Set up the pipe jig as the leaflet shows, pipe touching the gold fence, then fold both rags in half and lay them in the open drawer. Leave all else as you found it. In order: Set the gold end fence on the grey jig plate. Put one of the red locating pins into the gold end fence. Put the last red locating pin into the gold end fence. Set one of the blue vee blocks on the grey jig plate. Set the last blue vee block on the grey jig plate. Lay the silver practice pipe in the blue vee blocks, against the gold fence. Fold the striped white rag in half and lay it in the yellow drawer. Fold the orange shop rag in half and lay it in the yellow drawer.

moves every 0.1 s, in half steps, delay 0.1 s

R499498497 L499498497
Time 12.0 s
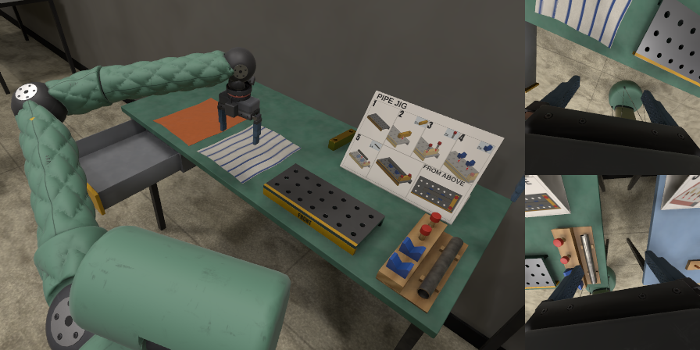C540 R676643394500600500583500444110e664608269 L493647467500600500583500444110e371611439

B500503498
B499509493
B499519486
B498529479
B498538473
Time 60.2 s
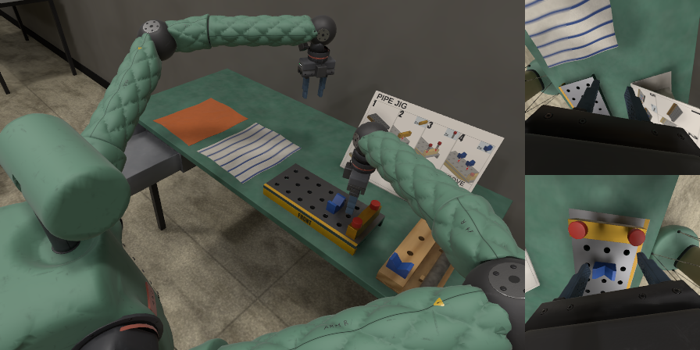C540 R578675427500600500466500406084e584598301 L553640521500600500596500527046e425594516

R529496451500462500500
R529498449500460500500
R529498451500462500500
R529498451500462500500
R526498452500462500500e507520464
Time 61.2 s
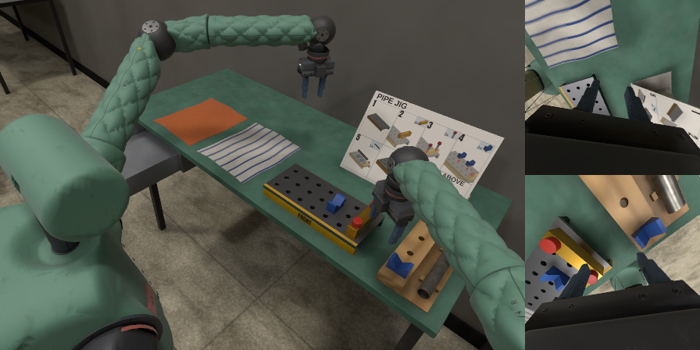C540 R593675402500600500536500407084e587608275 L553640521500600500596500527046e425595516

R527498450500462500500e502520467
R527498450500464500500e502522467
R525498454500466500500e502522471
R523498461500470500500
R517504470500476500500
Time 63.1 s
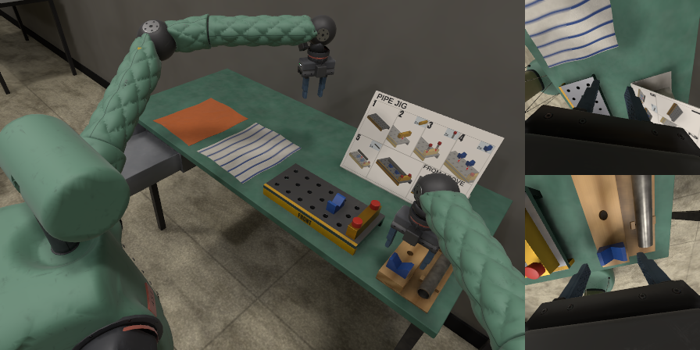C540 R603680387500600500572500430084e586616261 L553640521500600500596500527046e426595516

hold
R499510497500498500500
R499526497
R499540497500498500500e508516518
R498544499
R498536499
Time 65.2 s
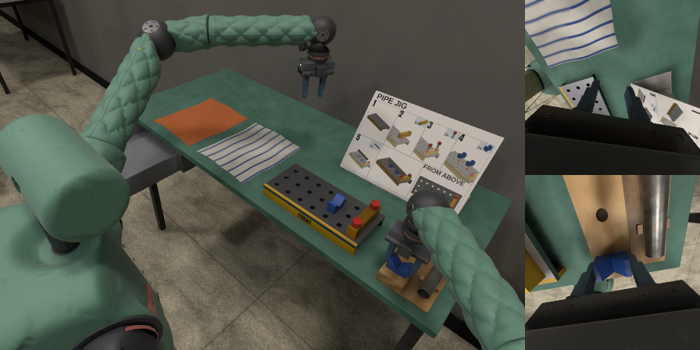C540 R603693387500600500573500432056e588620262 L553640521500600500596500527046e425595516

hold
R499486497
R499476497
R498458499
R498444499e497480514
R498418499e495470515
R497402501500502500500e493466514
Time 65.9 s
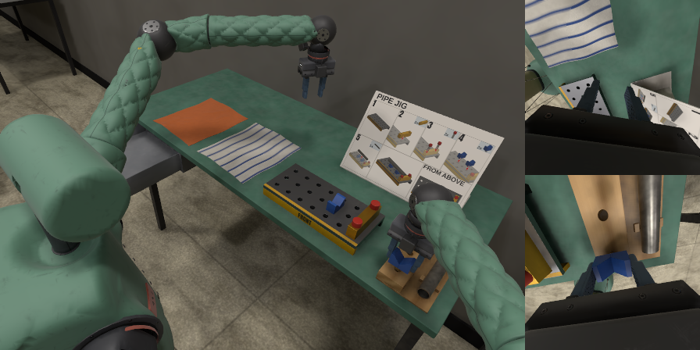C540 R603684387500600500573500432056e586615261 L553640521500600500596500527046e425595516

R487402512500506500500e495464526
R478418524500512500500e498468540
R471442538500522500500e501472549
R467472545500532500500e503478556
R459488553500538500500e504480565
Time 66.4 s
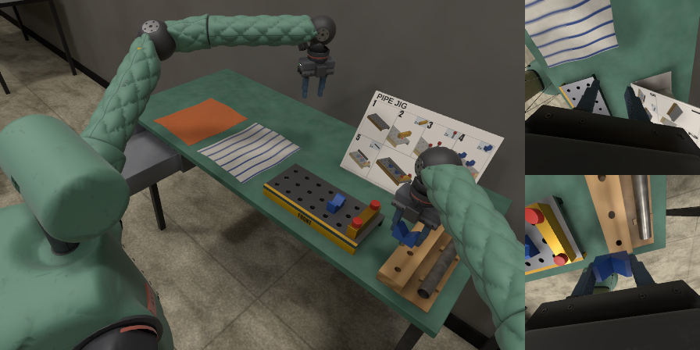C540 R598665393500600500564500423056e585606268 L553640521500600500596500527046e426595516

R456492556500538500500e504482570
R455494558500538500500e504484572
R456496556501538498500e502486571
R456496556501538498500e500486570
R455494558502538501500e499486572
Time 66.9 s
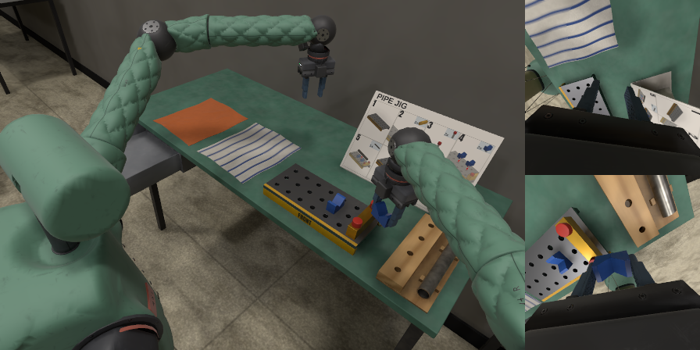C540 R586664410501600499531499405056e584600284 L553640521500600500596500527046e425595516

R455494558502538501500e497486573
R456496556500538500500e494486575
R457496555500538500500e492488574
R456494556502538501500e490488575
R456494556503538499500e488488574
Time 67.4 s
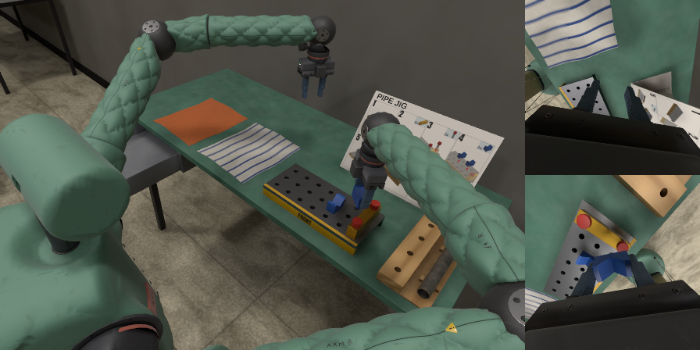C540 R575664427500600500496500400056e581594301 L553640522500600500596500527046e425595516

R456494556501536498500e487490576
R456494556500536500500e485490576
R457496555502538501500e483492575
R457496555502538501500e482492574
R456496556500538500500e478492577
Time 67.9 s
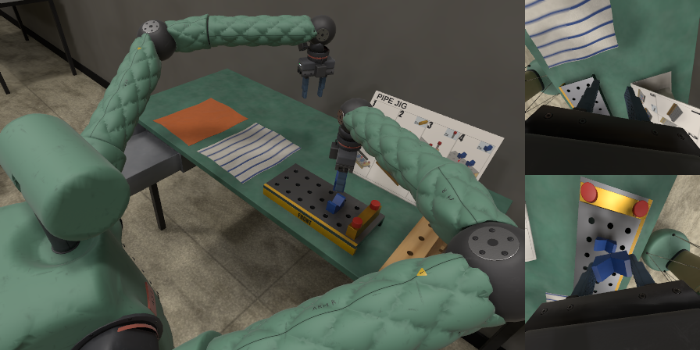C540 R563665442500600500462500408056e576588318 L553640521500600500596500527046e426594516

R459494555500536500500e476494577
R457496555501536498500e475496574
R461502550503538499500e477498570
R465514543502536501500e481504563
R476536530502522501500e492522557
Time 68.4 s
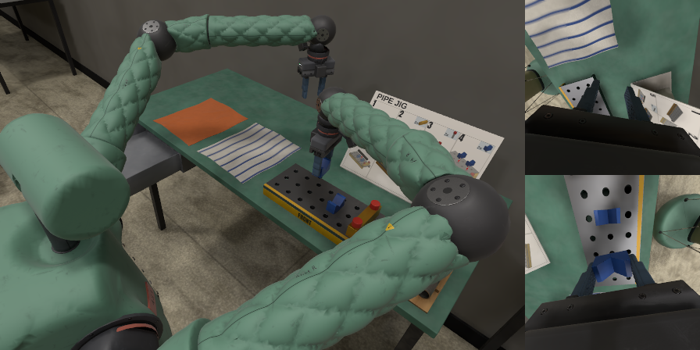C540 R554666456501600500435500424056e570584333 L553640522500600500596500527046e426594516

R484558520500508500500e502536548
R493560508500502500500e508540537
R498548499e510534525
R498534495e508528520
R498518495
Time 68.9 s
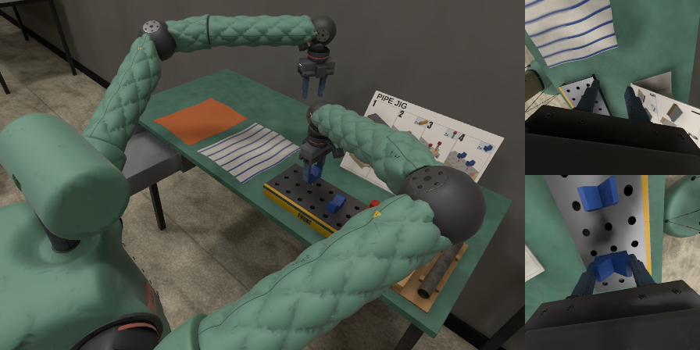C540 R551680460500600500430500428056e570590339 L553640521500600500596500527046e426594515

R499508497
R499504497
hold
hold
hold
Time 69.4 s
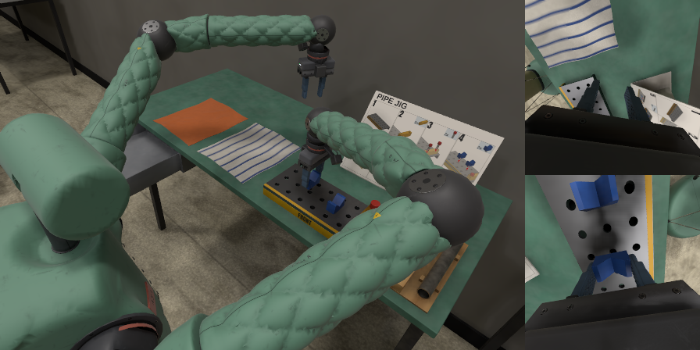C540 R551683460500600500430500428056e571591340 L553640521500600500596500527046e426594515

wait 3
R501494496
hold
R499494496
hold
hold
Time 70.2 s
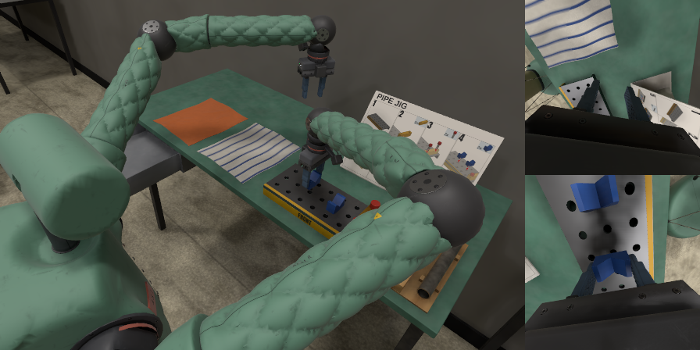C540 R551683460500600500430500428056e571591339 L553640521500600500596500527046e426594515

R499496497
R499500496
R498504495
R498506495
R499506497
R499506497
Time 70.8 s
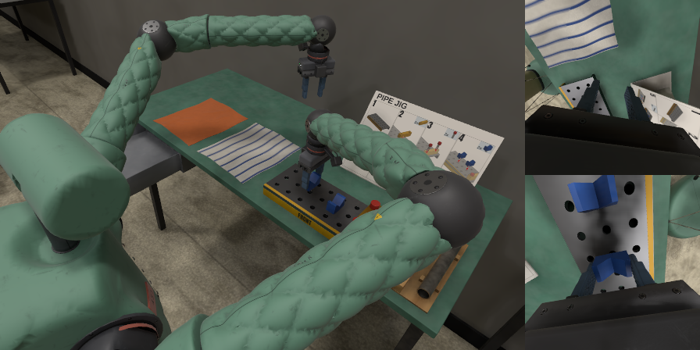C540 R551685459500600500430500428056e571592339 L553640521500600500596500527046e426594515

R499504497
R499504497
R499504497
R499508497
R499506497
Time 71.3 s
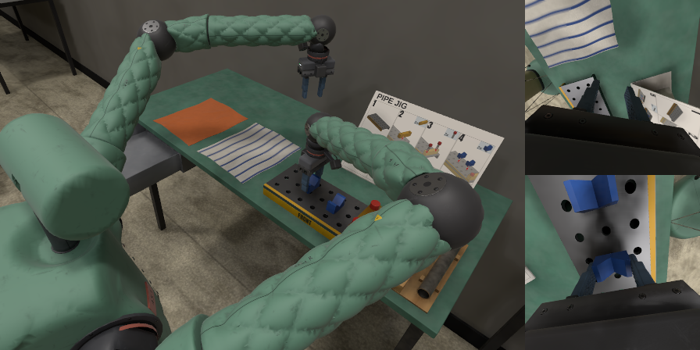C540 R551688459500600500430500428056e572593340 L553640521500600500596500527046e426594515

R499504497
R499504497
R499504497
R499506497
R499506497
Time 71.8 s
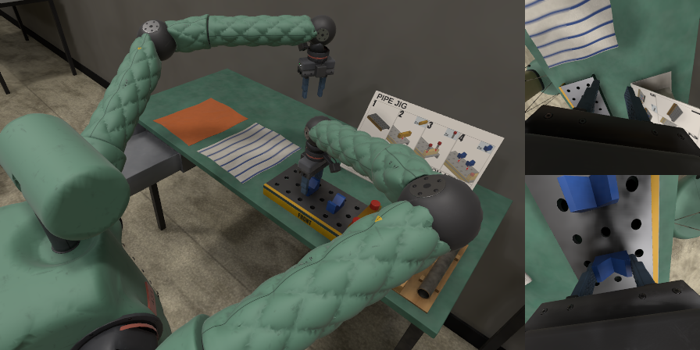C540 R551690459500600500430500428056e572594341 L553640521500600500596500527046e426594515

R499504497
R499498497
hold
hold
R499500497500500500528
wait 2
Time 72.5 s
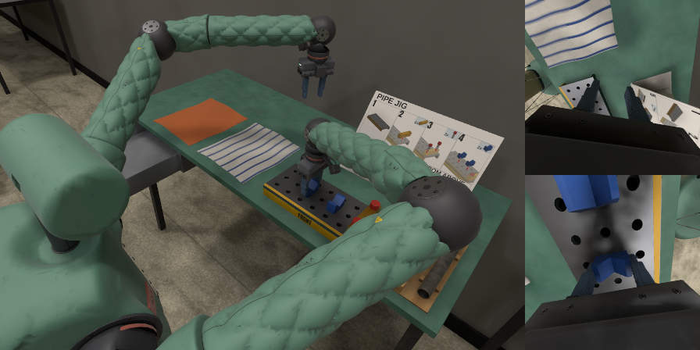C540 R551691459500600500430500428061e573595341 L553640521500600500596500527046e426594515

hold
hold
hold
R499486496
R499468497e496498505
R502442494e494486498
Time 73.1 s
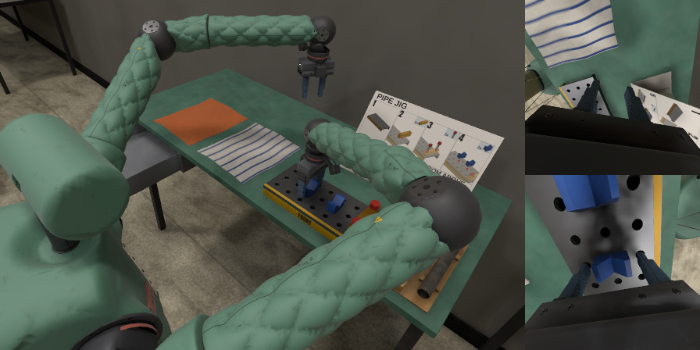C540 R551690459500600500430500428084e572594340 L553640521500600500596500527046e426594515

R507416492e493478489
R519416482502492501497e502486477
R539440468500476500500e514504467
R557470455500466500500e526522458
R568488446500462500500e532532452
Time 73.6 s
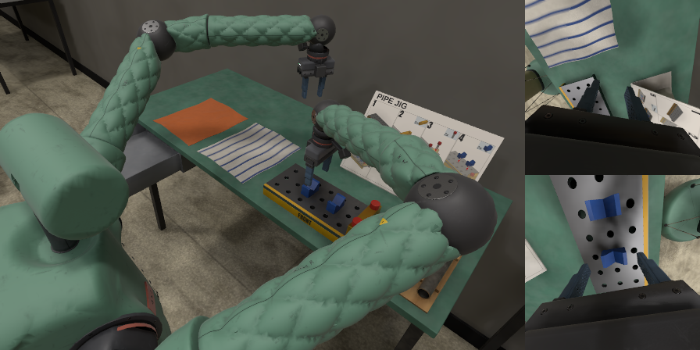C540 R557674455500600500439500421081e573589330 L553640521500600500596500527046e426594515

R572496441500460500495e536536449
R570496442500462500500e532536452
R572496441500462500500e530538451
R572498441500462500500e526536452
R572496443500462500495
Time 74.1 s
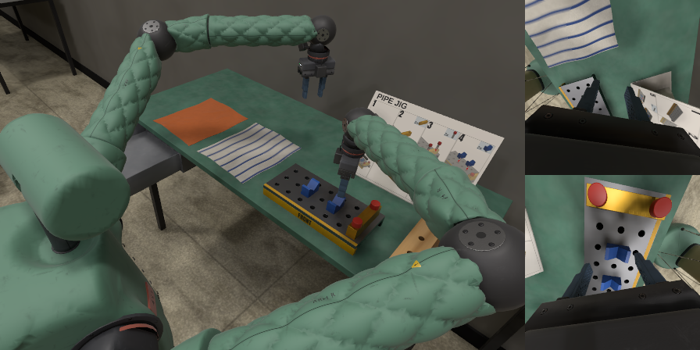C540 R576673440500600500470500405076e581596313 L553640521500600500596500527046e425594516

R572496443500460500500
R572496441500460500497
R572498441500460500500e517532459
R572496441499462497497e514526462
R572494441499462497500e513528464
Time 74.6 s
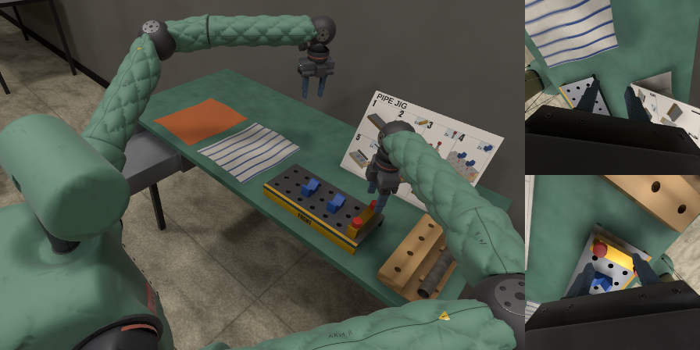C540 R598673424500600500509500400065e585602298 L553640521500600500596500527046e425595516

R572496441500462500500e513532464
R572498441500460500500e512534466
R574498442500460500495e511532470
R574498442500460500500e510532472
R570498442500462500497e509530476
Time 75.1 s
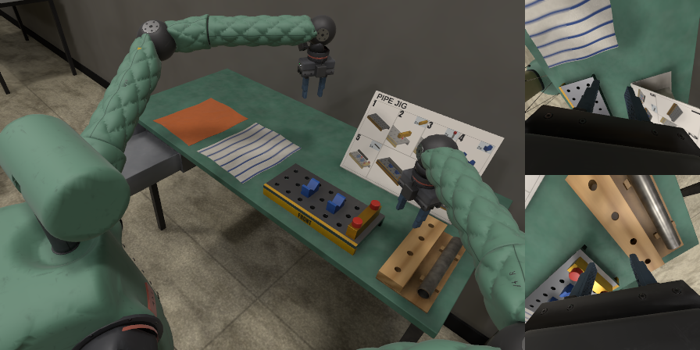C540 R617673409500600500544500410060e588608285 L553640521500600500596500527046e425595516

R570496442501462498500e508528477
R569494444501462498500e507526481
R563496450500466500500e507524492
R549502458500472500497
R534508472500482500500
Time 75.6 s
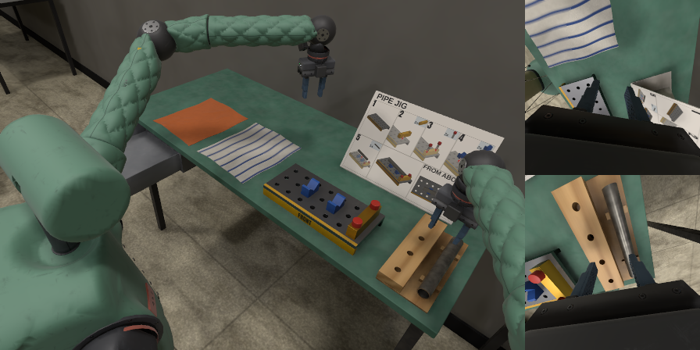C540 R634673396499600501570501428054e588613276 L553640521500600500596500527046e425595516

R519512483499490497500
R507516492
R501514498500498500500
R498508499
R498504499
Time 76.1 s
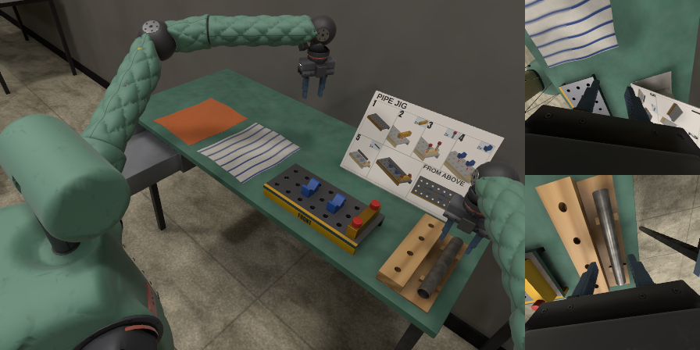C540 R637677394500600500573500432054e589616275 L553640521500600500596500527046e425595516

hold
hold
hold
R499496497
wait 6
R496498499
hold
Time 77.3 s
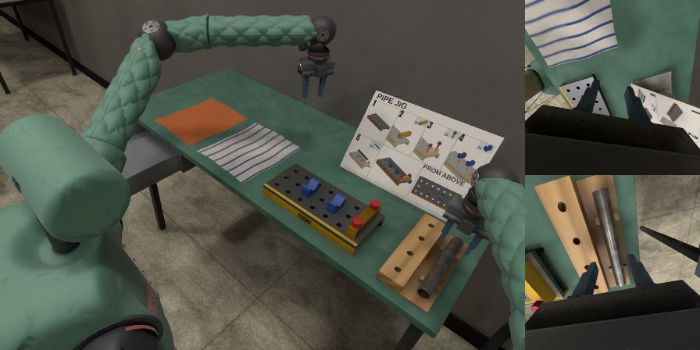C540 R637677394500600500573500432054e589616275 L553640521500600500596500527046e425595516

R498498499
hold
hold
R499514497
R497532497500502500500
R498550495e509524516
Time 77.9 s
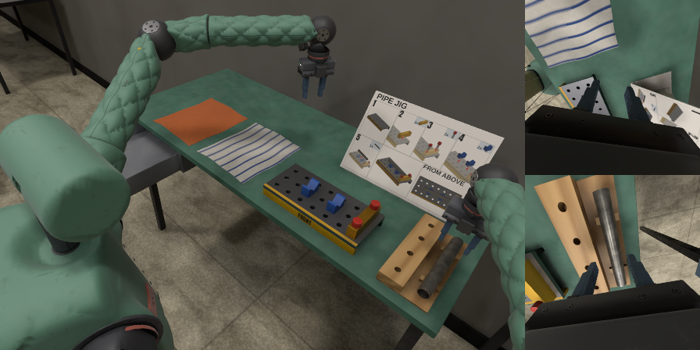C540 R637680394500600500573500432054e590618275 L553640521500600500596500527046e425595516

R499558496e509526516
R499560496501502498500e511534517
R498562495e510536514
R497548497e508528518
R499536497
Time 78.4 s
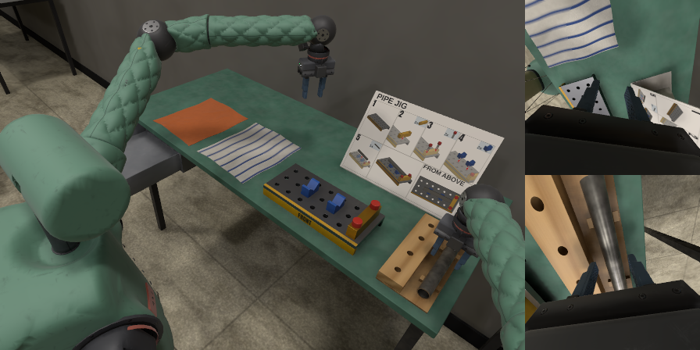C540 R637696393500600500572500431054e591623275 L553640521500600500596500527046e425595516

R498522499
R499510497
hold
hold
R498496499500500500460
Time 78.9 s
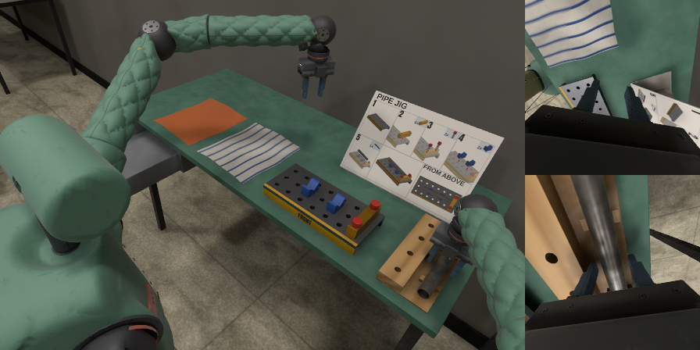C540 R637700393500600500572500431054e591625275 L553640521500600500596500527046e425595516

R498498499500500500460
R498498499500500500460
R499498497500500500467
hold
hold
R499480497
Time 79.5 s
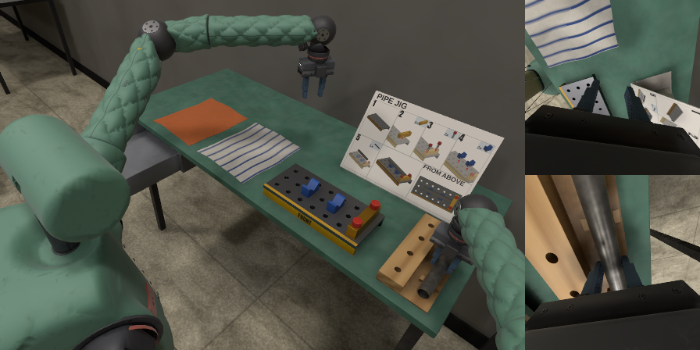C540 R637700393500600500572500431033e591625275 L553640521500600500596500527046e425595516

R498458499
R502426507e497476525
R505402517500504500500e497466537
R515402540500518500500e500472564
R522422561501530498500e501476590
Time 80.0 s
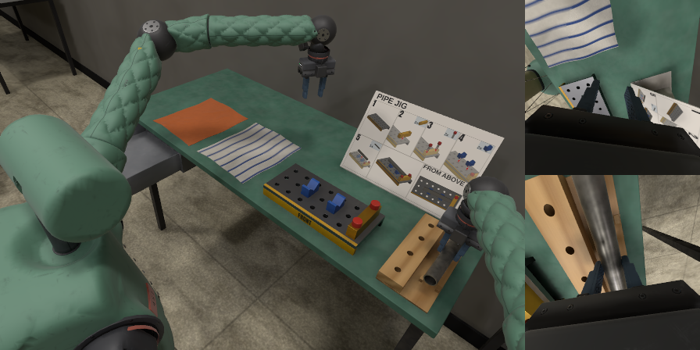C540 R638683397500600500568500427033e590618279 L553639521500600500596500527046e425594516

R516444574498536499500
R499452572501538498500
R474464561501538498500
R449474545501538498500e496490552
R428484540500538500500e493486542
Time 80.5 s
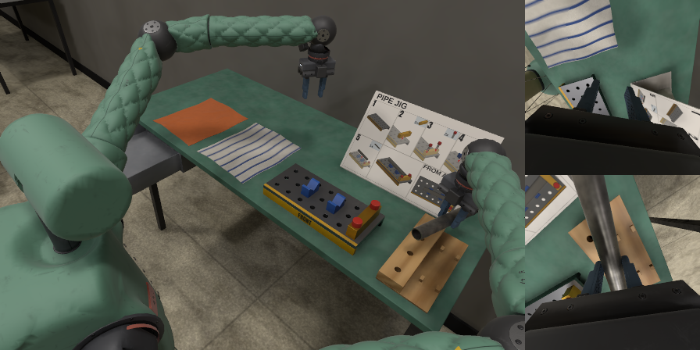C540 R636673415500600499538499408033e589611296 L553640521500600500596500527046e425594516

R419492536502538501500e495488537
R414496537500538500500e495490537
R414496537500538500500e494488540
R412498536500538500500e492488540
R413496534502538501500e492488540
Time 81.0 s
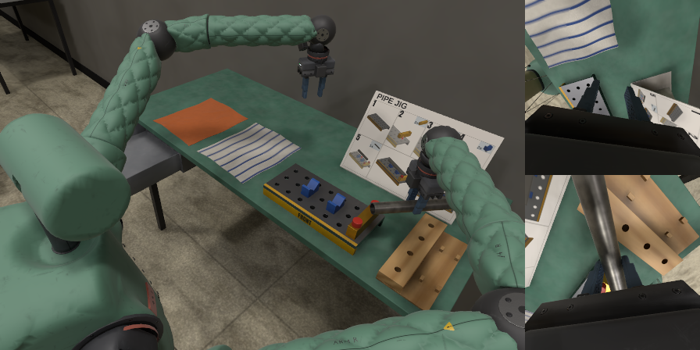C540 R613673425501600499504499400033e586605301 L553640522500600500596500527046e425595516

R415492535502538501500e491486543
R412492536500538500500e490488550
R413494534500538500500e490488552
R415494535500536500500e487486553
R412494536502538501500e484484556
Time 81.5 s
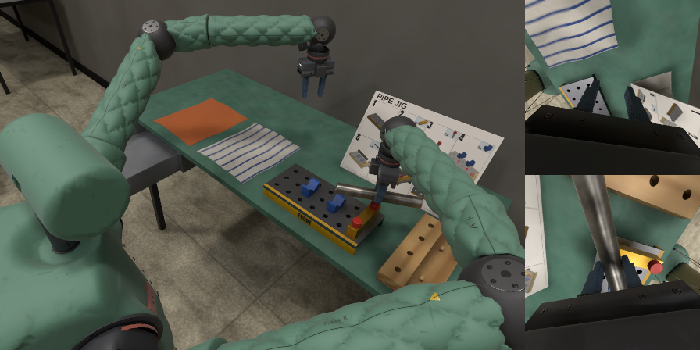C540 R591673435501600499469500405033e583598310 L553640521500600500596500527046e425594516

R412496536502538501500e483486558
R415494535500538500500e481484559
R414492537500538500500e479484563
R423494531500534500500e480486556
R433496527502528501500e482490551
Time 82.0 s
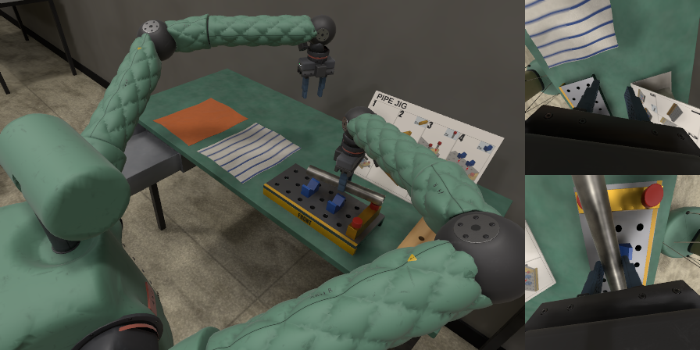C540 R567673446501600499437500423033e577591322 L553640521500600500596500527046e425594516

R453504517502520501500 L499496496
R471512511500514500500
R487516502
R496514499
R501508498502500501500
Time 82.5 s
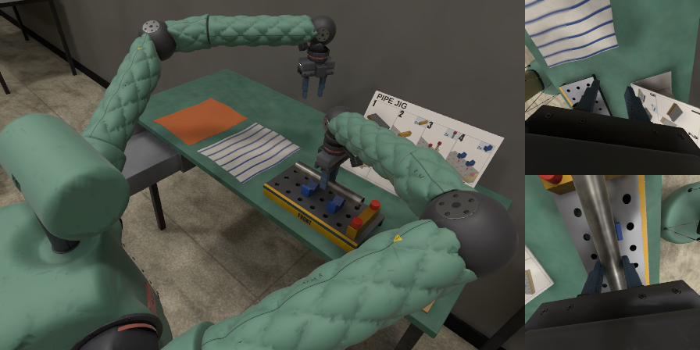C540 R562678449500600499431500428033e575590327 L553640521500600500596500527046e426594515

R499502497
hold
hold
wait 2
R499496496
hold
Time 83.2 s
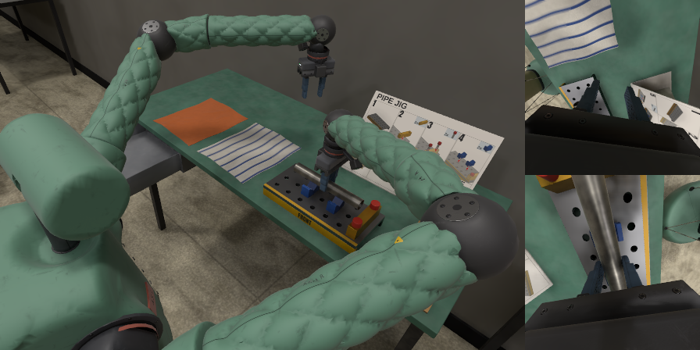C540 R562679449500600500430500428033e575591327 L553640521500600500596500527046e426594515

R499504496
R502512494
R502518494
R502516494
R502514494
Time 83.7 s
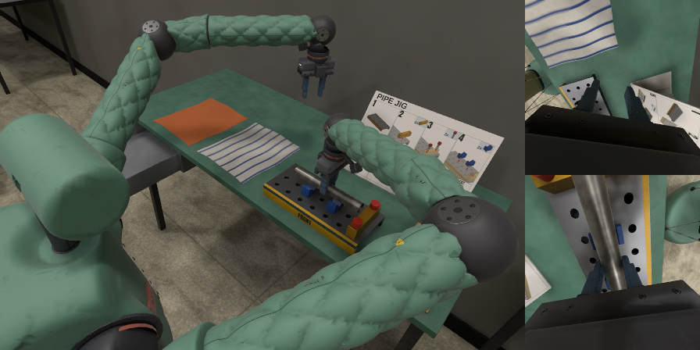C540 R562683448500600500430500428033e577593327 L553640521500600500596500527046e426594515

R501510496e503516514
R499504497e503514516
R499500497e503514514
Re504514512
hold
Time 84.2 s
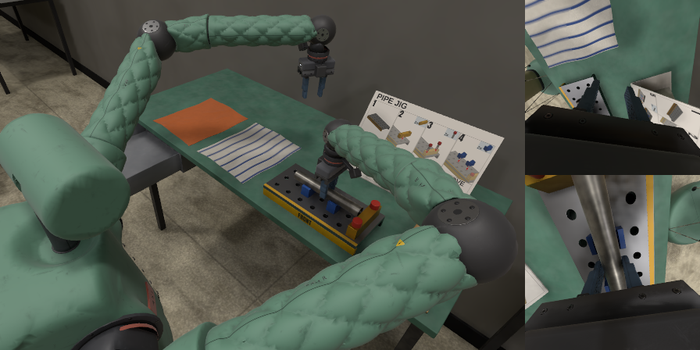C540 R562686448500600500430500428033e577594327 L553640521500600500596500527046e426594516

hold
hold
hold
hold
R499492497
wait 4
R499494496
hold
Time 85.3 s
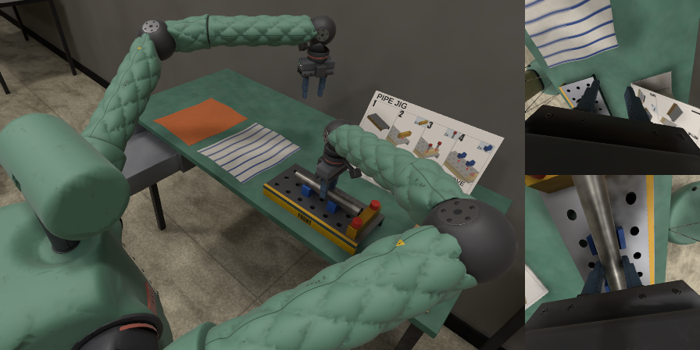C540 R563685448500600500430500428033e577594327 L553640521500600500596500527046e426594516

hold
hold
R499494496
hold
R501494496
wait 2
R499494496
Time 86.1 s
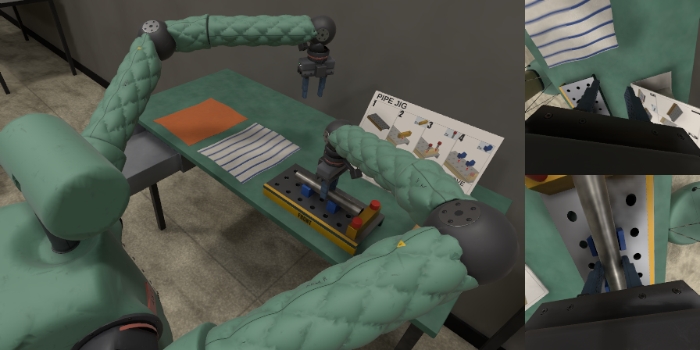C540 R563685448500600500430500428033e577594327 L553640521500600500596500527046e426594516

hold
hold
R499494497
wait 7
R499494496
hold
R499494497
hold
hold
hold
hold
hold
hold
R499498496500500500521
hold
hold
R499498497
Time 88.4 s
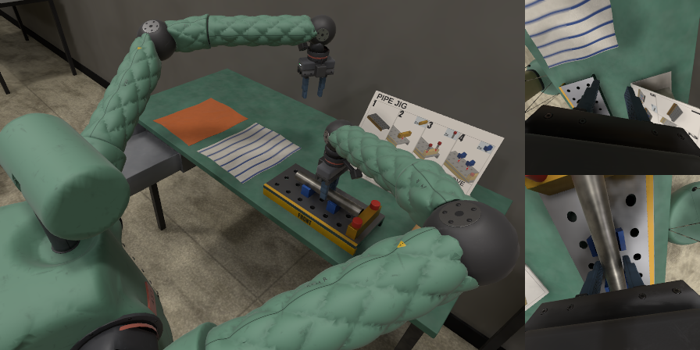C540 R563685447500600500430500428054e577594326 L553640521500600500596500527046e426594516

hold
hold
R501494498
R499478497
R499456497
R499428496
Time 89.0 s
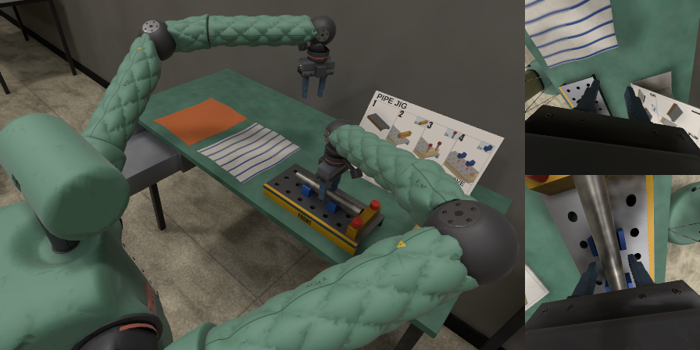C540 R563682448500600500430500428054e577592326 L553640521500600500596500527046e426594516

R500406494e487474495
R503390491e484468492
R506384489e484468490
R511396487e488476491
R511404487e489480494
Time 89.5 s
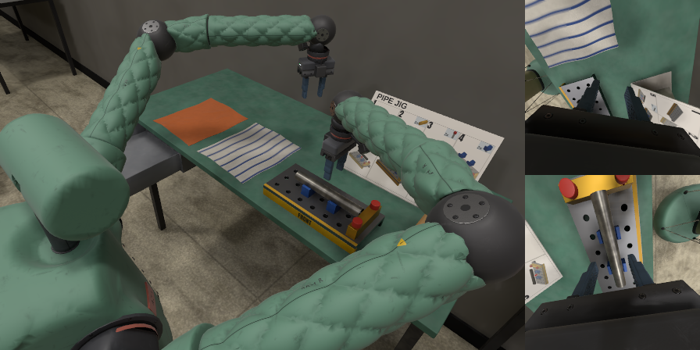C540 R564658446500600500430500428054e572582320 L553640521500600500596500527046e426594516

R510422489e492486499
R508438490e493492502
R505456491502500501500e496498505
R502470494
R500480494
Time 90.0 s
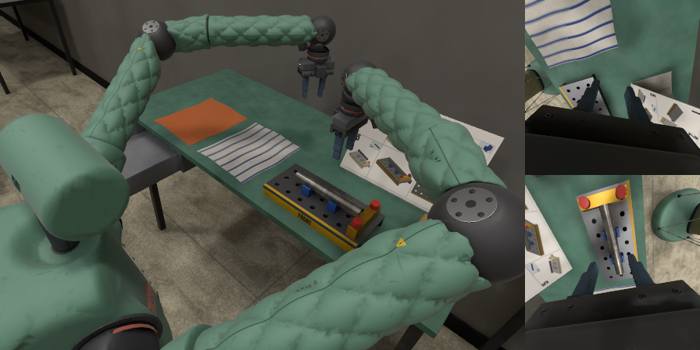C540 R566641444500600500430500428054e570578317 L553640521500600500596500527046e426595515

R499488496
hold
R499496497
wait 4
R499498496
hold
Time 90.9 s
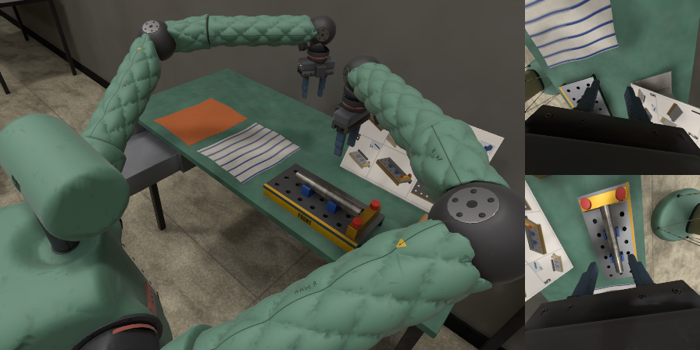C540 R567640444500600500431500428054e570577316 L553640521500600500596500527046e426594515

hold
hold
B498502503
B493509513
B486519528
B479528542
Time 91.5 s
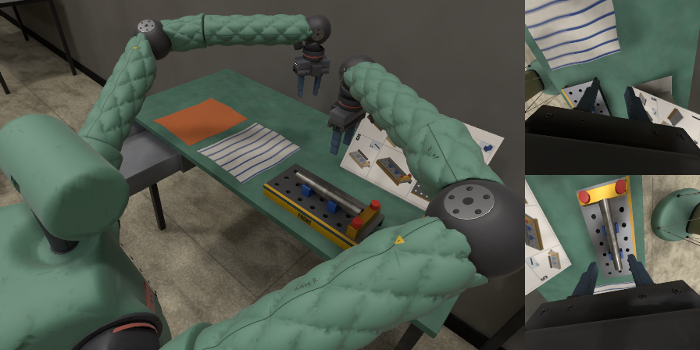C540 R555640454499600501435500424054e566577325 L537640530499600501595500532046e414594518

B472536554
B467542564
B462547572
B461548574
B461549575
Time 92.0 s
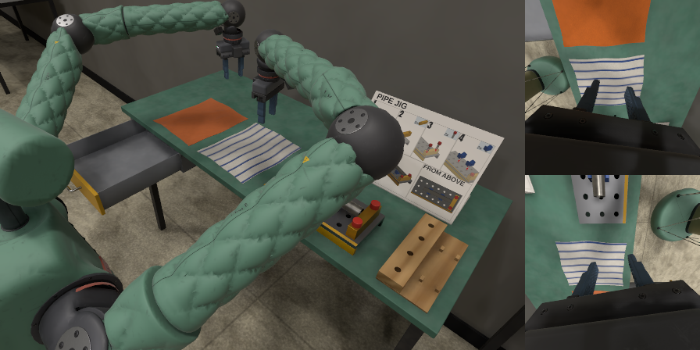C540 R499639490500600500452500412054e537577368 L465640561500600500586500552046e345594521

B462547573
B467542564
B471537557
B477530545
R505498498500500500500 B485520531
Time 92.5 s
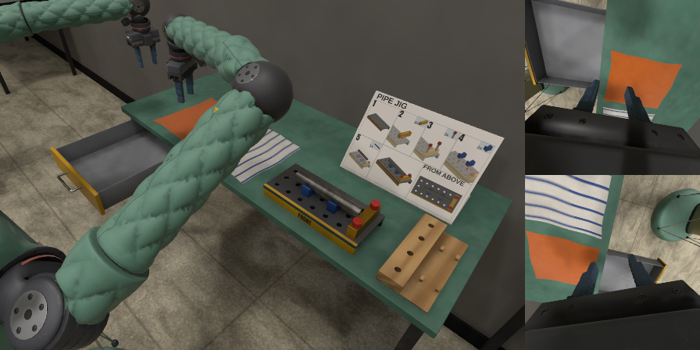C540 R438640513500600500473500404054e503577402 L390640575501600500572499569046e282594509

B493510515
hold
hold
hold
hold
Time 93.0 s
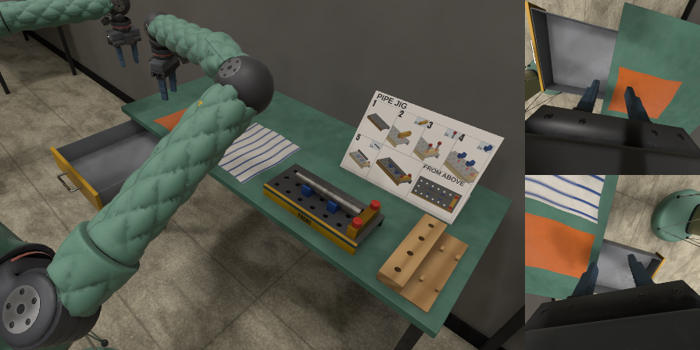C540 R433640515499600500476500403054e498577406 L382640576500600500570500571046e274594507

hold
hold
hold
hold
hold
